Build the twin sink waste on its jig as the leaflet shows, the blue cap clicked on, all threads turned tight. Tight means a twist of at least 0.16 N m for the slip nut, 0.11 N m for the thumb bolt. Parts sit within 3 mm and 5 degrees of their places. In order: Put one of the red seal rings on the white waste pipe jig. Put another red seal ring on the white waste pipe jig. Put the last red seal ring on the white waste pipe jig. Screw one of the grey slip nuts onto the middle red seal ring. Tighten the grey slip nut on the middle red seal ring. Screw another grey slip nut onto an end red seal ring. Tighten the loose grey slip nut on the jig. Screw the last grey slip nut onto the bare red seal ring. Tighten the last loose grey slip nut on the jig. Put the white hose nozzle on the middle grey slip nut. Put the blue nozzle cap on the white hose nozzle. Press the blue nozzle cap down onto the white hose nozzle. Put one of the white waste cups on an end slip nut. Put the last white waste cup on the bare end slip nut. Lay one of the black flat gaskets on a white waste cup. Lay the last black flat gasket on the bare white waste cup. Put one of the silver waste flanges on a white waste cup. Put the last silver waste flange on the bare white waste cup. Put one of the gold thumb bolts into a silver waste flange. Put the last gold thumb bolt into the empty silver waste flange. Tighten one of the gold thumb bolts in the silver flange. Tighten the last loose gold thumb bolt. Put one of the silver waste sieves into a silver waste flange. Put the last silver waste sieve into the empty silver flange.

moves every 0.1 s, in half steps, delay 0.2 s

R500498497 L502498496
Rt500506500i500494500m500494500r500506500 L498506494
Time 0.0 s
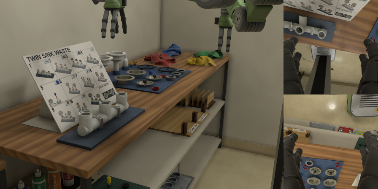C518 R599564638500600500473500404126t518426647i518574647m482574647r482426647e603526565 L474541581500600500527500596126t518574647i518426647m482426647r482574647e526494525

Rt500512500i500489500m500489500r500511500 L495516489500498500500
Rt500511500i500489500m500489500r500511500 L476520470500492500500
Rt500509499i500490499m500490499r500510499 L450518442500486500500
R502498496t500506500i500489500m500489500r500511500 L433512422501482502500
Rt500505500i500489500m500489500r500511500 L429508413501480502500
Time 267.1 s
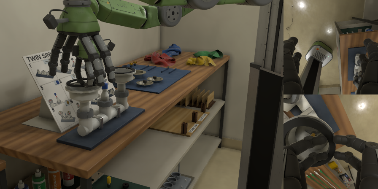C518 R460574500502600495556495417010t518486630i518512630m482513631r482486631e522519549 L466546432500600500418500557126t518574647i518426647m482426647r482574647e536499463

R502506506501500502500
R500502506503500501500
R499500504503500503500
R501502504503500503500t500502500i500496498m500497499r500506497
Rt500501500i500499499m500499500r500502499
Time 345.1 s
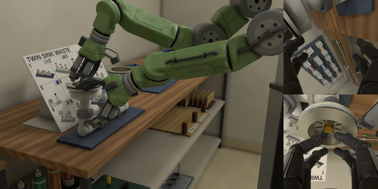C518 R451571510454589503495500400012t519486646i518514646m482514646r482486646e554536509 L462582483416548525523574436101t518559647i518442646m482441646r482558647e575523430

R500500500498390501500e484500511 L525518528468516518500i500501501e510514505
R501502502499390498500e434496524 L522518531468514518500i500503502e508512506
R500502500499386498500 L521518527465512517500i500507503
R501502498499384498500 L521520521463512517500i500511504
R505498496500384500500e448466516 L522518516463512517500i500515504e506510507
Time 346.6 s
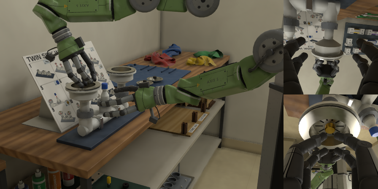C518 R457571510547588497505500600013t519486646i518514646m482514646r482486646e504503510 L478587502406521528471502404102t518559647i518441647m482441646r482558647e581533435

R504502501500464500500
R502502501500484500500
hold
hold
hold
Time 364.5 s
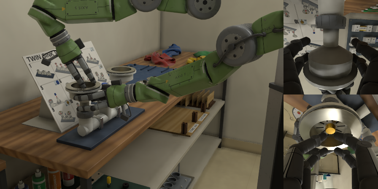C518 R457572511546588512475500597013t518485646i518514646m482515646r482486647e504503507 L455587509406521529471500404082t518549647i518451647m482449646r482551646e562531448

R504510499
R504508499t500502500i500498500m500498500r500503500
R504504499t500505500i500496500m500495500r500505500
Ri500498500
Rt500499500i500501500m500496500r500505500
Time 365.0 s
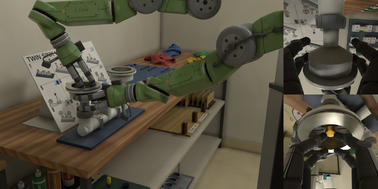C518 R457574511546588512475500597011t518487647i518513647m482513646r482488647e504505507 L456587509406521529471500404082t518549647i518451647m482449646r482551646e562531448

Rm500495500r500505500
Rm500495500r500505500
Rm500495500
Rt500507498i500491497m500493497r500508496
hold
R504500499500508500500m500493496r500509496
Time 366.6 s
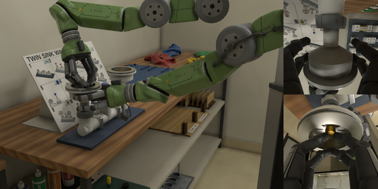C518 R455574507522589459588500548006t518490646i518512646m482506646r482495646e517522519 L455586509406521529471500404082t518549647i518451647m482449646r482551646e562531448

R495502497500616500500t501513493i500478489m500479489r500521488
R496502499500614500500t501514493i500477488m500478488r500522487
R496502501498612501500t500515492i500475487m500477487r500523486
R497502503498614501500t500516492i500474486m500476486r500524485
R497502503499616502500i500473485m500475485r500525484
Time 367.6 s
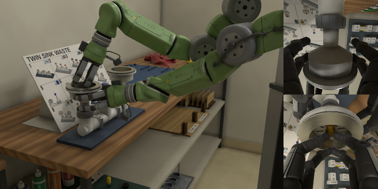C518 R450574510454589502494500400006t518490645i518512646m482506645r482496646e551546509 L455587509406521529471500404082t518549647i518451647m482449646r482551646e562531448

R506502507500616500500t500521488i500466480m500469480r500531479 Lr500458493
R508502506500616500500t500522488i500465479m500468479r500532478
R507502504502618499500t500523487i500464478m500467478r500533477
R509502503502616499500t500524486i500463477m500466477r500534476
R511502501502616501500i500463476m500465476r500534475
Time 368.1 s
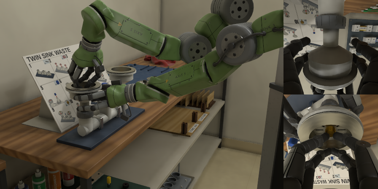C518 R452574513480589542409500458006t518490646i518512646m482506645r482496645e536541503 L455586509406521529471499404082t518549647i518451647m482448646r482551646e562530448

R510502499501610502500t500525485i500462475m500464475r500535474
R510502499500604500500t500526484i500461473m500464473r500536472
R510502497500596500500t501527483i500460472m500463472r500537471
R510502497500586500500i500459472m500462472r500538471
R508500498500562500500t501524485i500463476m500466476r500533475
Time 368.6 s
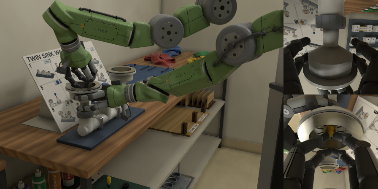C518 R455574513521588542411500545006t518490646i518512646m482505645r482496645e519529500 L455587509406521529471500404082t518549647i518451647m482448646r482551646e562531448

R506498498500528500500t500511494i500479489m500484490r500515490
R504492499t500497500i500498499m500504500r500494500
R506486498t500493501i500504500m500511501r500488501
R503482497500486500500t500492502i500506501
R502484499500466500500t500495501i500506501
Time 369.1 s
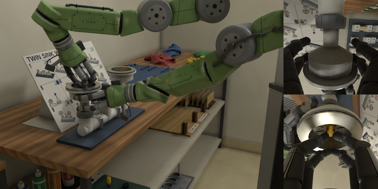C518 R456573512535588532432500574007t519488645i518511646m482509645r482491645e511517502 L455587509406521529471500404082t518549647i518451647m482449646r482551646e562531448

R501488502500440500500i500503501
R498494501500416500500t500501500i500499500m500500501r500500501e558530491
R498498501502400501500t500503499i500495498m500496499r500504499e536516495 Le501506498
R498498499502392501500t500511496i500484494m500485494r500515494
R498500499501388502500t500503499i500495498m500495498r500505498
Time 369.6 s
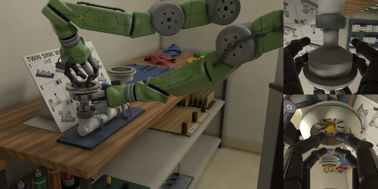C518 R454571513514588544405501530017t519484646i518516647m482516647r482484647e519520500 L455587509406521529471500404082t518549647i518451647m482449646r482551646e562531448

R498500499500386500500t500508497i500489495m500488495r500512495
R495498497500386500500t500495502i500508503m500507503r500493503
R495500497501386502500t500495502
R496500495501386502500
R500498492500386500500t500498501e548526521 Le498498501
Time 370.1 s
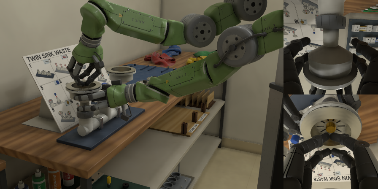C518 R451571512465588530435500424008t519487645i518511645m482511645r482489645e548531506 L455587509406521529471500404082t518549647i518451647m482449646r482551646e562531448

R502498491500386500500i500501501r500498501
R502500491501386502500
R502498491501388502500
R503498491500388500500
R506498492500388500500
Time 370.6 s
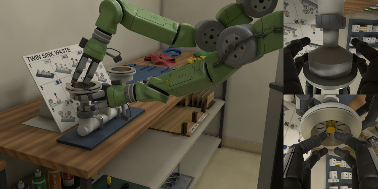C518 R451572509455588489524500403013t519485646i518515647m482514646r482486647e555534510 L455586509406521529471500404082t518549647i518451647m482449646r482551646e562531448

R507498494500388500500
R507498496501394502500
R507500496500406500500
R507498496500426500500
R508500498501448502500
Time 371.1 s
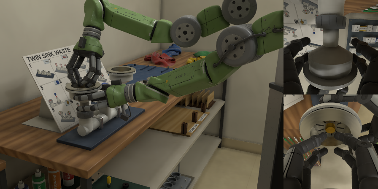C518 R452572507489588454597500476013t519485646i518514647m482514646r482486647e534529518 L455587509406521529471500404082t518549647i518451647m482449646r482551646e562531448

R508502498501468502500
hold
hold
R502498499
hold
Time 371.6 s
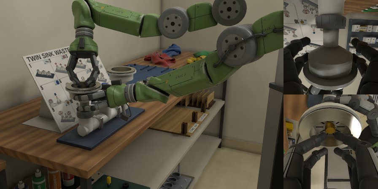C518 R454572506501588453600500502013t519485646i518514647m482514646r482486647e528525519 L455587509406521529471500404082t518549647i518451647m482449646r482551646e562531448

R502502499
R502508499502500499500
R502510499
R501510498
R503506497t500504500i500495500m500496500r500506500
Rr500505500
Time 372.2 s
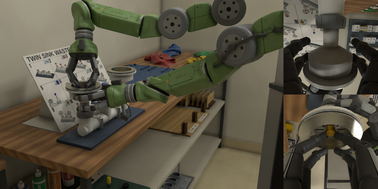C518 R453574507501588453600500502013t519485646i518514647m482514646r482486647e528525519 L455587509406521529471500404082t518549647i518451647m482449646r482551646e562531448

Rt500504500i500494500m500496500r500500499
Rt500505500i500493499m500496500r500498499
Rt500505500i500493499m500496500r500497500
R501504498t500505500i500492499m500496500
Rt500505500m500495501
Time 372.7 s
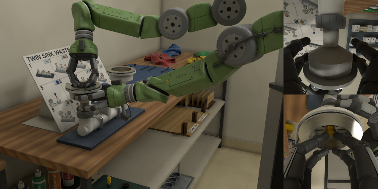C518 R453574507501588453600500501006t518491647i518512648m482509646r482487646e528525519 L455587509406521529471500404082t518549647i518451647m482449646r482551646e562531448

Rt500507496i500486494m500492496r500509496
Rt500519489i500469483m500476485r500526487
Rt500529480i500456468m500465472r500538475
R503506497500504500500t500532478i500453464m500464470r500538472
R501504498500512500500m500465471r500537473
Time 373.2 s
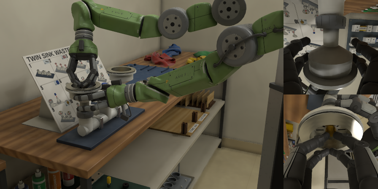C518 R453574507501589454600500501005t518491647i518512648m482502644r482492644e528525519 L455586509406521529471500404082t518549647i518451647m482449646r482551646e562531448

R501504498499526502500
R499504498499548502500
R498506499501570502500
R498506501501588502500
R496506501499598502500
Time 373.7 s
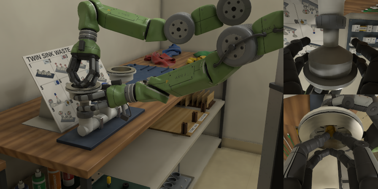C518 R452574507488589455597500474005t518491647i518512648m482502644r482492644e533529518 L455586509406521529471500404082t518549647i518451647m482449646r482551646e562531448

R497506503499604502500
R497506505499606502500
R497506505499608502500
R499506504501608502500
R500506506501608502500
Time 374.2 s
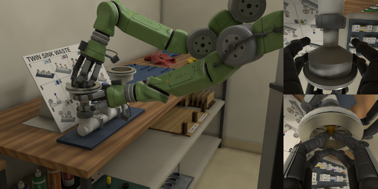C518 R450574509456589487528500404005t518491647i518512648m482502644r482492644e552541511 L455586509406521529471500404082t518549647i518451647m482449646r482551646e562531448

R502506506501600502500
R502504506501588502500
R501504504501566502500t501530480i500456468m500468475r500534476
R502502501501532502500t501518489i500471482m500483488r500521488
R502496501t501500497i500494495m500504499r500501499
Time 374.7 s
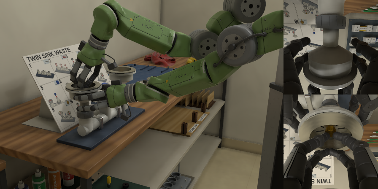C518 R451574511460588524448500415005t518491647i518512648m482502644r482492644e549541507 L455586509406521529471500404082t518549647i518451647m482449646r482551646e562531448

R502490501t501493500i500505499m500514503r500491503
R502484499502494501500t500492501
R503482497502476499500t500493501i500506500
R503488495500454500500t500498500i500503500
R503494495500434500500i500501500m500502500r500499500
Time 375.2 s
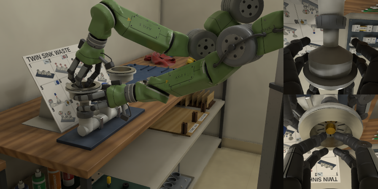C518 R450572511459588523451501413017t518483647i518516646m482515647r482485647e549541507 L455587509406521529471500404082t518549647i518451647m482449646r482551646e562531448

R503498495500418500500t500502500i500498500m500497499r500503499
R502498493500408500500t500508497i500489496m500487495r500513495
R502498493500406500500t500501500i500499500m500499500r500501500
R502500493500404500500t500507497i500490496m500490496r500510496
R504500493500404500500t500498501i500504502m500506502r500494502
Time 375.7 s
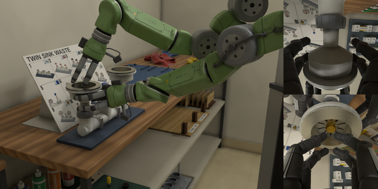C518 R450571509455589489524500403007t519488645i518511644m482509644r482491644e552541511 L456587509406521529471500404082t518549647i518451647m482449646r482551646e562531448

R505498494500404500500i500503502m500505502r500495502
R507498494500408500500t500496502
R507498496501420502500
R506498498501436502500
R505500496500454500500
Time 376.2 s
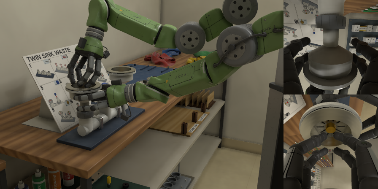C518 R452572507478588459589500454012t519486646i518514646m482514646r482486647e539535516 L455587509406521529471500404082t518549647i518451647m482449646r482551646e562531448

R505502496500472500500
hold
hold
hold
hold
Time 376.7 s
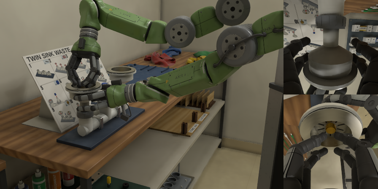C518 R452572507488588454597500476012t519486646i518514647m482514647r482486647e534532518 L455587509406521529471500404082t518549647i518451647m482449646r482551646e562531448

hold
R500500500
hold
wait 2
R506504498
R508508498
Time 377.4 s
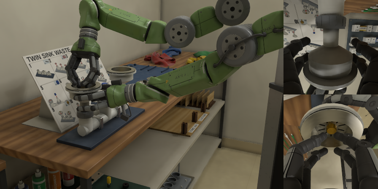C518 R452572507488588454597500475012t519486646i518514647m482514647r482486647e533532518 L455587509406521529471500404082t518549647i518451647m482449646r482551646e562531448

R506508498
R503506497t500502500i500497500m500497500r500503500
R501504498t500504500i500495500m500495500r500505500
Rt500504500i500498500
Rt500499500i500501500m500495500r500505500
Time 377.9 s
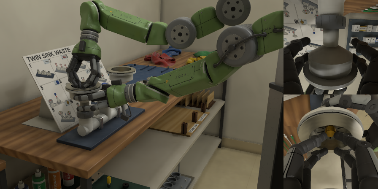C518 R453574507488588454597500475010t519487647i518513647m482512647r482488646e534533517 L455587509406521529471500404082t518549647i518451647m482449646r482551646e562531448

Rm500495500r500505500
Rm500495500r500505500
Rt500507497i500490496m500492496r500508496
Rt500507498
hold
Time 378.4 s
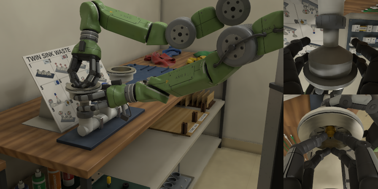C518 R453574507488588454597500475010t518487646i518513646m482506647r482494647e534533517 L455587509406521529471500404082t518549647i518451647m482449646r482551646e562531448

R502500499500504500500t500505498i500490496m500492496r500508496
R502500499500510500500t500506498i500488496m500491496r500509496
R502500499500522500500t500507497i500487495m500490495r500510495
R502500499500534500500t500508497i500486494m500488494r500512494
R500502500500546500500t500509496i500484493m500487494r500513494
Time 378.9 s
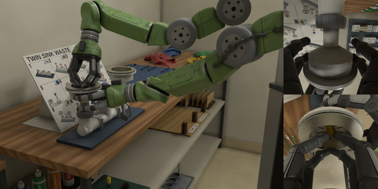C518 R452574507485588456595500467006t518490646i518512646m482506645r482494645e536534517 L455587509406521529471500404082t518549647i518451647m482449646r482551646e562531448

R500502500500556500500t501510496i500483493m500486493r500514493
R500500500501562502500t501510495i500482492m500485492r500515492
R498500501501562502500t501511495i500481491m500484492r500516492
R499502502500562500500t501512494i500480490m500483491r500517491
R499502502500562500500t500513493i500478489m500482490r500518490
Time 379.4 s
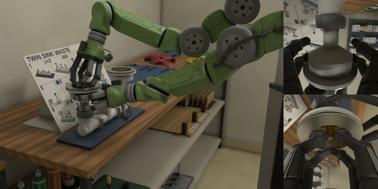C518 R451574508465588469567500426006t518490646i518512646m482505645r482494645e546540513 L455586509406521529471500404082t518549647i518451647m482449646r482551646e562531448

R501500504500562500500t500514493i500477488m500480489r500520489
R501500504500562500500
R501500504501562502500t501516492i500475487m500478488r500522488
R501500504501562502500t501517491i500474486m500477487r500523487
R501500504501562502500t501518491i500473485m500476486r500524486
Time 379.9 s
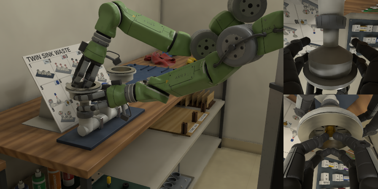C518 R450575509454588493516500401006t517490646i518512646m482505645r482495645e553542510 L455587509407521529470500404082t518549647i518451647m482448646r482551646e562531448

R501500504500558500500t501519490i500472484m500475485r500525485
R503500503500548500500i500471483m500474484r500526484
R503500503500534500500
R504498501500518500500t502514493i500478489m500482490r500518490
R504496501t501503498i500493497m500498498r500502498
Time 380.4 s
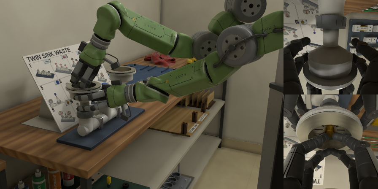C518 R450575511455588514470500404006t516489646i518511646m482505645r482495645e552543508 L456587509407521529470499405082t518549647i518451647m482448646r482551647e562531448

R504490501502502499500t501495500i500504500m500510501r500490501
R504484501502498499500t501494500i500506501m500511501r500489501
R503482497500480500500t502493501i500506501r500491502
R503486495500460500500t501497501i500504501m500505501
R503492495500436500500i500501501
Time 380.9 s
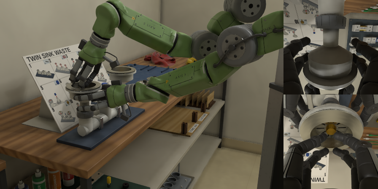C518 R451573511455588514470500405014t517485646i518515646m482513646r482486646e551542508 L455587509406521529471500404082t518549647i518451647m482448646r482551646e562531448

R502496493500418500500t500502500i500498500m500499500r500501500
R502498493500408500500t500504499i500494498m500495499r500506498
R504500493500404500500t500510496i500485494m500485495r500516494
R505500494500412500500t500502499i500496499m500497499r500503499
R505498494501426502500t500498501i500504502m500504502r500495502
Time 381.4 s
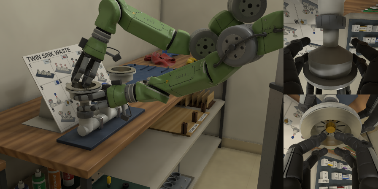C518 R451572508459589479546500411007t518488645i518511645m482511645r482490645e549541512 L455587509406521529471500404082t518549647i518451647m482448646r482551646e562531448

R505500496501444502500r500492503
R505502496500462500500
R504500499500482500500
hold
hold
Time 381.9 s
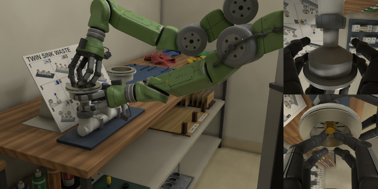C518 R452572507472588462580500440013t518486646i518514647m482514647r482486646e542537515 L455587509406521529471500404082t518549647i518451647m482448646r482551646e562531448

hold
R503506497
R501510498
R501510498500498500500
R501506498t500502500i500497500m500497500r500502500
R504504499t500504500i500495500m500494500r500505500
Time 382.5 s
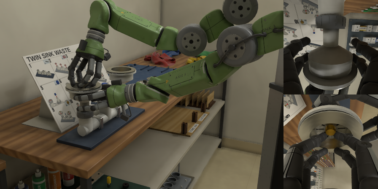C518 R451574507472588462580500441013t518486646i518515647m482514647r482486646e542538515 L455587509406521529471500404082t518549647i518451647m482448646r482551646e562531448

R504502499t500504500i500495500
Rt500504500i500494500m500495500r500504500
Rt500505500i500494499m500494500r500505500
Rt500505500i500493499r500505500
Rt501500500i500492499r500505500
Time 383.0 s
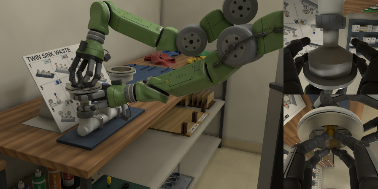C518 R452574507472588462581500441006t518490647i518512648m482507647r482491646e542538515 L455586509406521529471500404082t518549647i518451647m482448646r482551646e562531448

Rt500512494i500480491m500483491r500516492
Rt500523486i500464477m500468478r500531479
Rt500533478i500454464m500458465r500541466
R502504499500502500500r500539468
R502502499500508500500t500532478m500460467
R502502499501514502500
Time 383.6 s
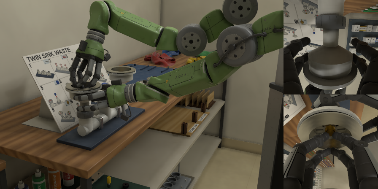C518 R452574507472588462580500441005t518490647i518511648m482504646r482495645e542538515 L455587509406521529471500404082t518549647i518451647m482448646r482551646e562531448

R500502500501528502500
R500502500500542500500
R499502502500556500500
R499502502501566502500
R499502502501570502500
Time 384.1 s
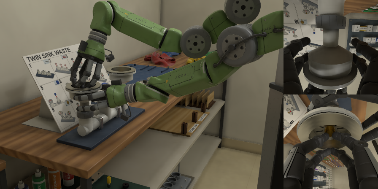C518 R451574508464588470563499423005t517490647i518510648m482504646r482495645e548540513 L455586509407521529470500404082t518549647i518451647m482448646r482551647e562531448

R499502504501568502500
R499502504501556502500
R499500504502542501500i500457467m500460468r500538470
R501500504502524501500t503526484i500466477m500470478r500529480
R503498503t503510494i500488493m500492494r500507495
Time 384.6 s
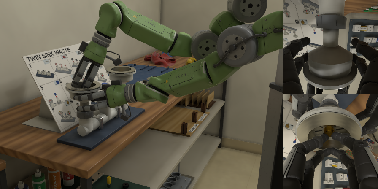C518 R450574509454588493514499401004t515489647i518509646m482504646r482495645e553543510 L455586509407521529470499405082t518549647i518451647m482448646r482551647e562531448

R503490503t503497499i500505500m500510500r500490501
R503484503500500500500t503494499i500508500m500512501r500489501
R504482499500478500500t503493501i500508501
R505486494502454499500t501498501i500503501m500504501r500497501
R503492495502444501500
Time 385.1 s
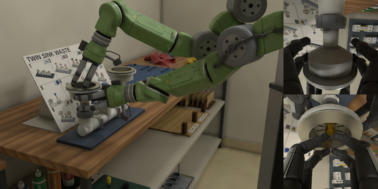C518 R450573510453588496508500400009t517487646i518512646m482511645r482489646e553543510 L455587509407521529470500405082t518549647i518451647m482448646r482551647e562531448

R503498495500440500500t500502500i500498500
R505502494500430500500
R505500496500424500500
R505500496500438500500
R503500497500460500500
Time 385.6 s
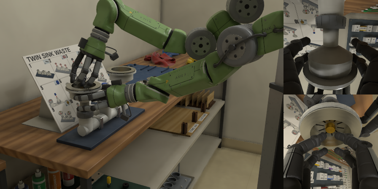C518 R451572508464588471563500422014t519485647i518515647m482515646r482486646e545539514 L455586509406521529471500404082t518549647i518451647m482448646r482551647e562531448

R503500497500480500500
R504498499
hold
hold
hold
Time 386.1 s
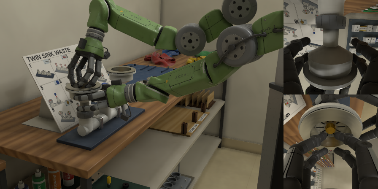C518 R452572507472588462581500441014t519485647i518515647m482515646r482486646e542538515 L455587509406521529471500404082t518549647i518451647m482448646r482551647e562531448

R502504499
R502510499
R502510499
R503508497t500503500i500497500m500498500r500503500
Rt500505500i500495500m500496500r500505500
